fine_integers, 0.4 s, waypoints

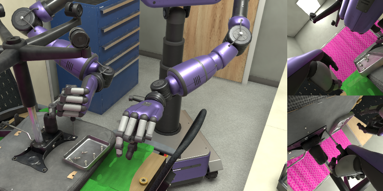R 546 -754 932, 18 -96 23, 97 14 -18, 0, tips 61 113 179, 36 73 111, 10 69 113, -18 66 103, -39 65 96. L 754 -480 793, 57 -42 -71, -52 49 -70, 25, tips 26 -46 218, 37 -119 220, 3 -76 130, -18 -70 116, -37 -69 104. Camera 1647 -705 1605, -81 26 -52, 29 96 2
54613,-75444,93176,8289,12096,-13148,0,6114,11346,17865,3599,7344,11122,998,6914,11269,-1755,6628,10253,-3853,6509,9561,75351,-47971,79273,-10687,23715,-9338,2504,2619,-4606,21811,3712,-11862,21962,279,-7598,12967,-1793,-7034,11587,-3711,-6853,10436

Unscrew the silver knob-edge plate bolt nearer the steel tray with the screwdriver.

54331,-75607,92885,7065,12164,-13733,0,6059,11458,17798,3597,7263,11119,797,7518,10967,-1763,6636,10220,-3791,6596,9499,75315,-47983,79202,-10689,23712,-9332,2485,2536,-4683,21723,3561,-11825,21939,280,-7625,12998,-1807,-7046,11587,-3643,-6855,10425
